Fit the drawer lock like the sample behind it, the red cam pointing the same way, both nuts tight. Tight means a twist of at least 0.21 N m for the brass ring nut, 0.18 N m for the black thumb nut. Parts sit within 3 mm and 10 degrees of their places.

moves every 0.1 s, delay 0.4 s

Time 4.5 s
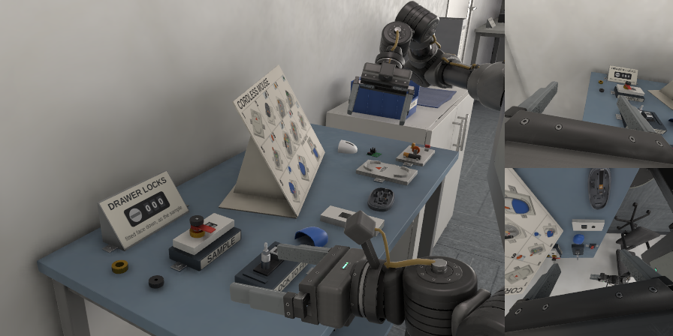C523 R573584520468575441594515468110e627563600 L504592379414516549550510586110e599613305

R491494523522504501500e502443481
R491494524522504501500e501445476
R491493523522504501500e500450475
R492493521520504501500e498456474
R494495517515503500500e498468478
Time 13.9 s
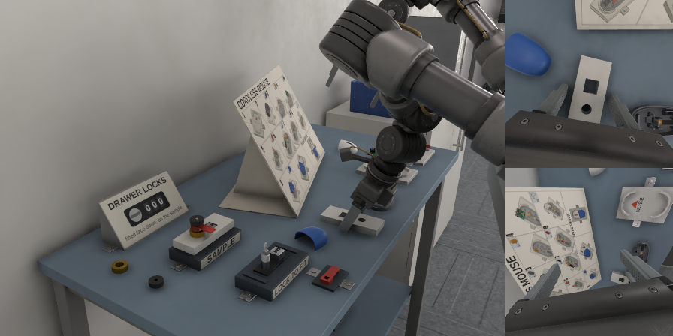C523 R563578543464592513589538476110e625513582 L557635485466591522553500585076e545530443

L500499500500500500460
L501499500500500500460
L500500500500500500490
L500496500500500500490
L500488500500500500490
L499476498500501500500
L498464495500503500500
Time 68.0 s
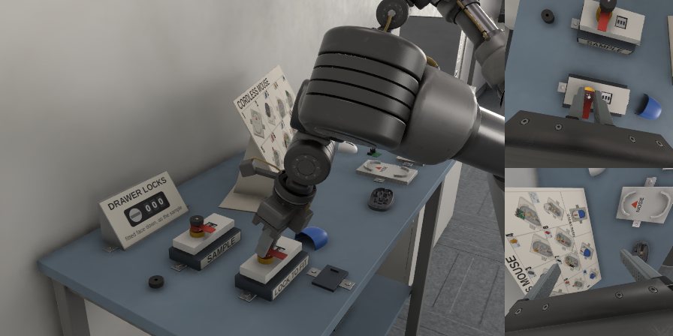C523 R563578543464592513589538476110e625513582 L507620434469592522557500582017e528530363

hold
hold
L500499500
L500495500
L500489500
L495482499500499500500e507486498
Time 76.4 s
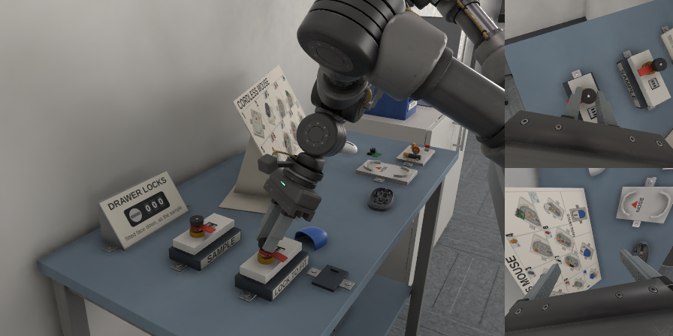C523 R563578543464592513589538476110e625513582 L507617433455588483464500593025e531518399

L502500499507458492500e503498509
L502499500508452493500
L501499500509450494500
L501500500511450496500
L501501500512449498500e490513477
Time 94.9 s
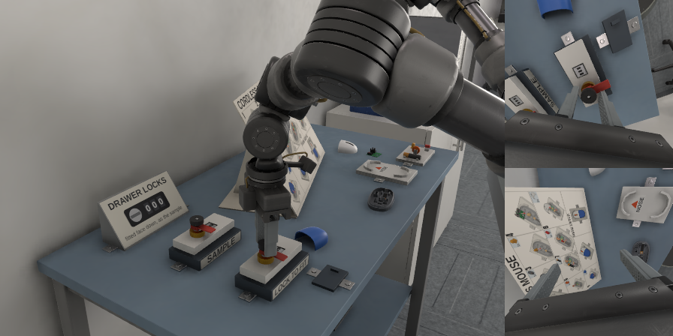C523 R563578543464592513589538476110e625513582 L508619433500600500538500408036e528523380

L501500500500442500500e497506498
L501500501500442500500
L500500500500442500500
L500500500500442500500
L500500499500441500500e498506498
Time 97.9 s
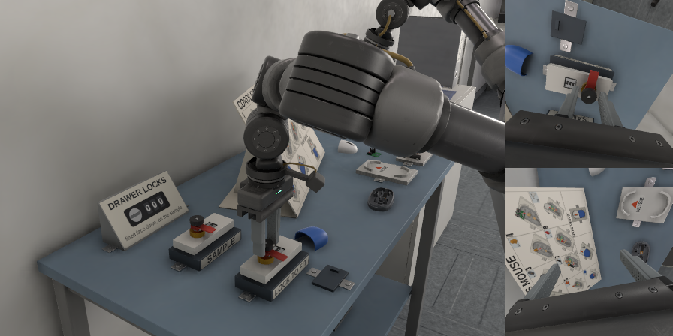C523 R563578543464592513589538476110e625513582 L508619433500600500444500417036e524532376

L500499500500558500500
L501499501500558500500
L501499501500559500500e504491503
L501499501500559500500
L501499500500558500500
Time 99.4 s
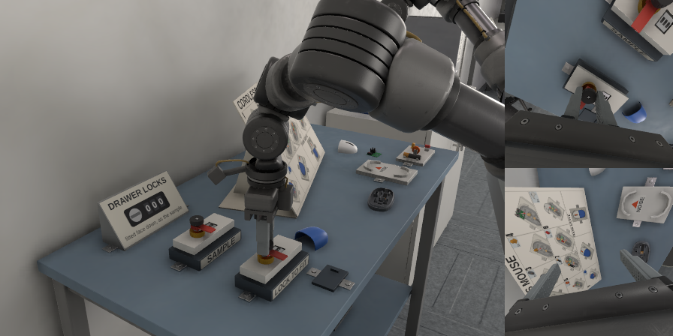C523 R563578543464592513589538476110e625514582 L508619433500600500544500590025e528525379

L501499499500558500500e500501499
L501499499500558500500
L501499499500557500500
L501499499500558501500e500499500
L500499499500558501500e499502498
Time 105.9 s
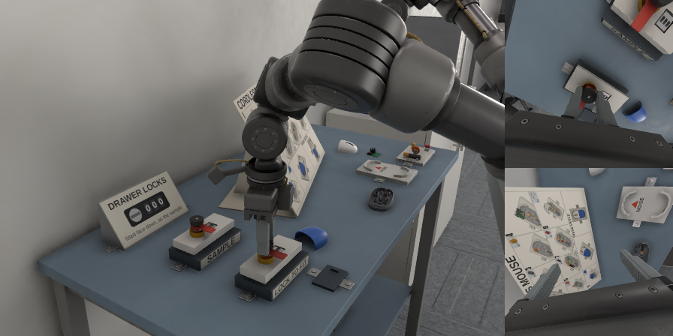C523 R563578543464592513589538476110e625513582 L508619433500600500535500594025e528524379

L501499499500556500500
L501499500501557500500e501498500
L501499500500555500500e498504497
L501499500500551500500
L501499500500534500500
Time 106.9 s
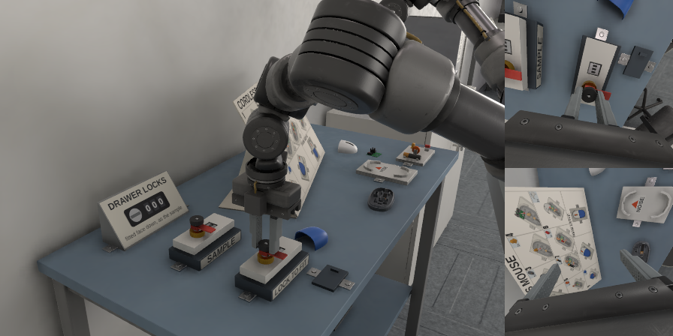C523 R563578543464592513589538476110e625513582 L508619433500600500582500443025e528524379

L501498500
L501494500
L501488501501501500500
L503482505502501503500
L508478511504500506500
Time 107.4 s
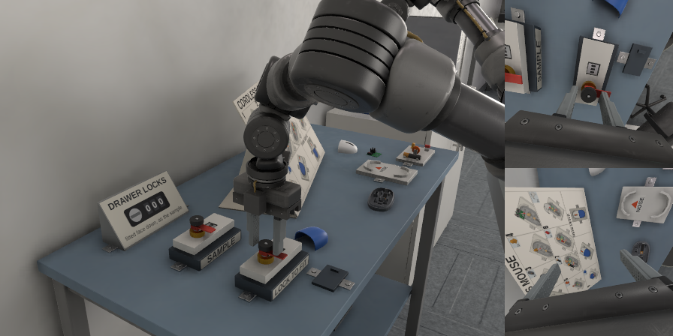C523 R563578543464592513589538476110e625513582 L508618433500600500581500441055e528524379

L515481520507500510500
L520486528509500512500
L525490534510500511500
L529491538510500509500
L531491539509500507500e506488523
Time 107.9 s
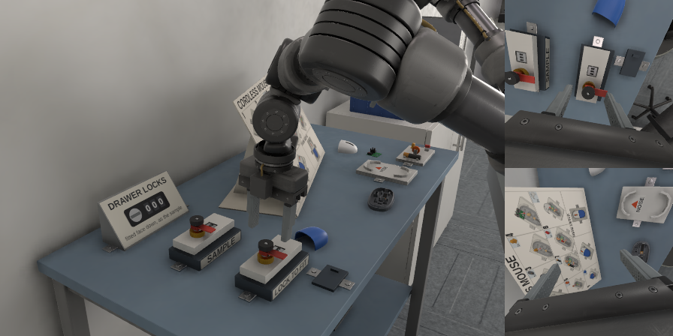C523 R563578543464592513589538476110e625513582 L512610438491599506580511441060e531519377

L532491539508501505500e508487529
L530491537507501504500e508488529
L528492533507500503500
L520494525505500502500
L512496515503500502500
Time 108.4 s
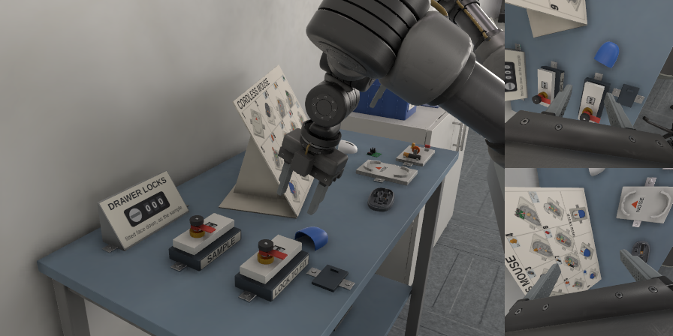C523 R563578543464592513589538476110e625513582 L526605456476595522577532444060e534514386

L506498507
hold
hold
hold
L500500500
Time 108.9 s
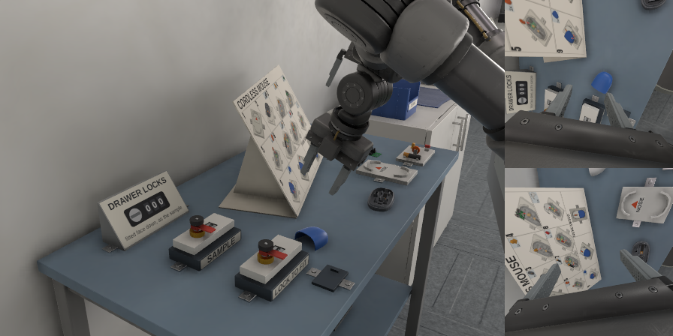C523 R563578543464592513589538476110e625513582 L535602468472592529575540447060e537511396

hold
hold
hold
hold
hold
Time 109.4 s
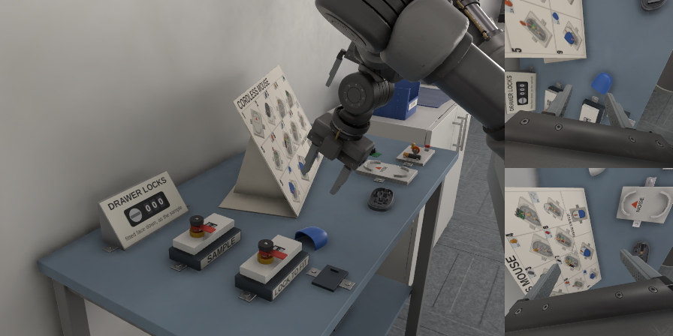C523 R563578543464592513589538476110e625513582 L536602468472592529575540447060e537510397

hold
hold
hold
hold
hold
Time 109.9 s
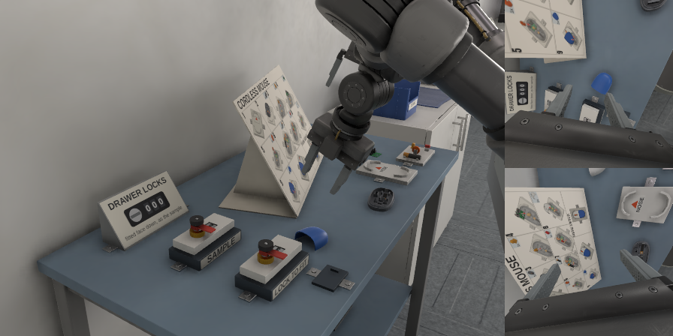C523 R563578543464592513589538476110e625513582 L536602468472592529575540447060e537510397

done
